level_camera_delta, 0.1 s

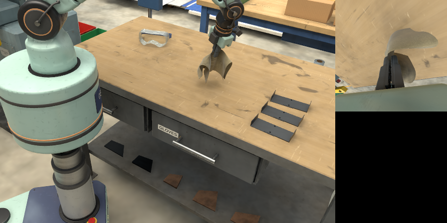R 197 573 1133, -14 97 21, 54 25 -80, 2. Camera 875, 1 60 80, 100 -2 0

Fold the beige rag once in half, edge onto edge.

R501501499499500501499
